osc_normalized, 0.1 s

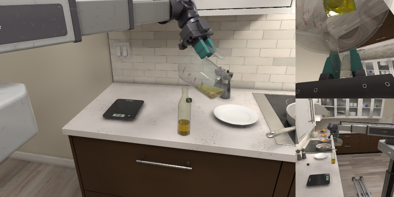R 557 -442 371, -44 -52 -73, 76 -65 0, 22. Base. Camera -173 -429 529, 88 24 -41, 25 -97 -4

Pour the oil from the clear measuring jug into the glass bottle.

[0.000, -0.001, -0.024, 0.000, 0.000, 0.000, 1.00, 0.000, 0.000, 0.000]
